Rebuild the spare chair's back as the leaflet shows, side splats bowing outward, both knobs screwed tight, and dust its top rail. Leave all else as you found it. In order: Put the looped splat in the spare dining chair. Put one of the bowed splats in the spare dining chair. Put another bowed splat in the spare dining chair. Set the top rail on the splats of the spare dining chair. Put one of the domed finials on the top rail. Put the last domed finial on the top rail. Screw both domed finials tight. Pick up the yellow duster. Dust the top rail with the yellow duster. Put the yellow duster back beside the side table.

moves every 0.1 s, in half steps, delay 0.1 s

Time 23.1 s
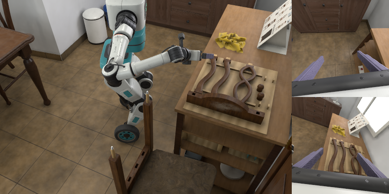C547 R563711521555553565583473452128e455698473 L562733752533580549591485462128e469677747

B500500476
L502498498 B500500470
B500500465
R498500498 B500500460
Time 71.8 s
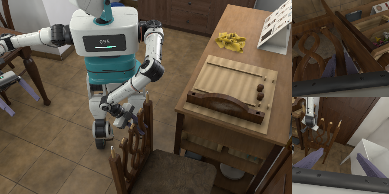C547 R362711435569553451459473413128e306698539 L490782453567574492541472587030e501683461

L500518500e504526500
L500518500e506526501
L500516500
L500514500500500500520
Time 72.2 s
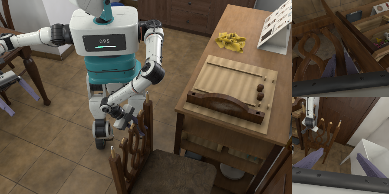C547 R362711435569553451459473413128e306698539 L490786453567574493541471587030e502688461

L498504500
L500500500
hold
hold
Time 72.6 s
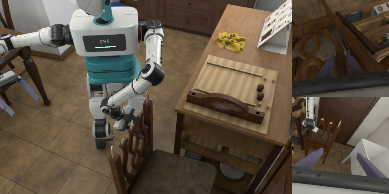C547 R362711435569553451459473413128e306698539 L490787453567574493541471587050e502689461

hold
hold
hold
hold
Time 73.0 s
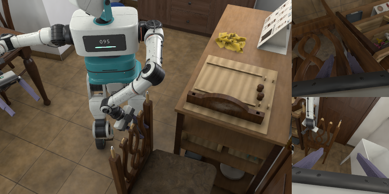C547 R362711435569553451459473413128e306698539 L490787453567574493541472587050e502689461

L488488503
L475474503
L461450504500504500500
L451428507500510502500
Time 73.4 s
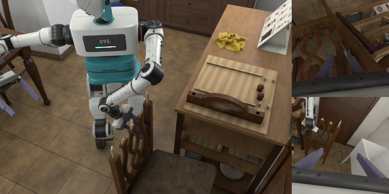C547 R362711435569553451459473413128e306698539 L487784453567574492541472587050e501687461

L453412507502520504500
L459406506504528504500e495428506
L463406504501532506500
L467406504501534506500
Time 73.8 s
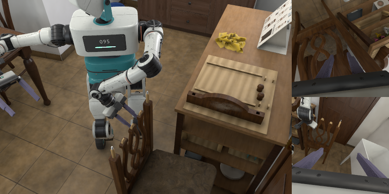C547 R362711435569553451459473413128e306698539 L477766455563576483554472579050e498675462

L472410501501534506500
L474414499501534506500e514422522
L476416499501536506500e515414530
L476418501501536506500e523426531
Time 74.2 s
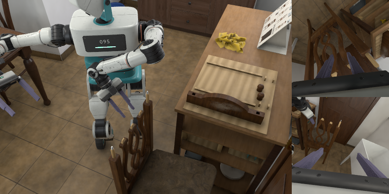C547 R362711435569553451459473413128e306698539 L470745455552579468575476562050e502658465

L480420500500536504500
L482420498500536504500
L486420496500534504500
L489422495499534506500
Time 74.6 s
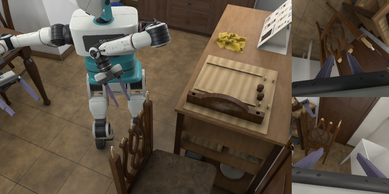C547 R362711435569553451459473413128e306698539 L465727455537581455590479537050e509644472

L490428495499536506500
L494432495499536506500
L499438494499534506500
L501442492499534508500
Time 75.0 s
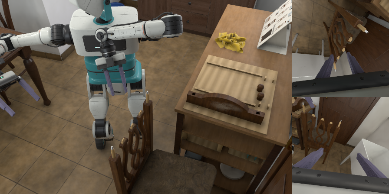C547 R362711435569553451459473413128e306698539 L463710454519582446598484511050e523639478

L505448492499536508500
L509454495499536508500
L511462493499536508500
L515468492499536508500
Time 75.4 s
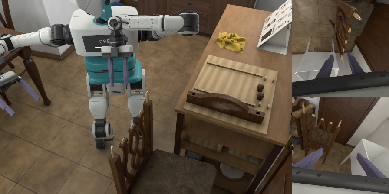C547 R362711435569553451459473413128e306698539 L464698453498583444598491483050e540642484

L519474488499534508500
L524480487501534508500
L528486485501536508500
L534492484499536508500
